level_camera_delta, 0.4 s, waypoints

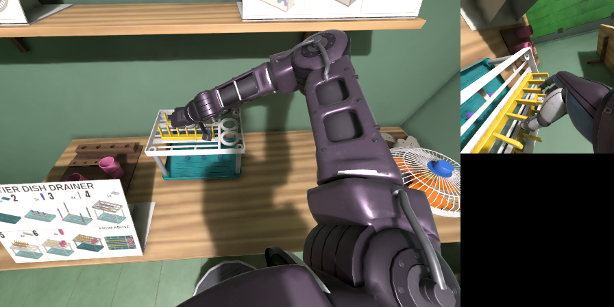R -163 420 454, -4 84 55, -100 -3 -4, 44, tips 13 1 105, 13 77 106, 5 38 52, -9 35 47, -18 35 43. Base. Camera 677, 0 78 62, 100 0 0

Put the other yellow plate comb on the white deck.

R498508500500500497485t500513501i500487501m500500500r500500500l500500500 B500500500
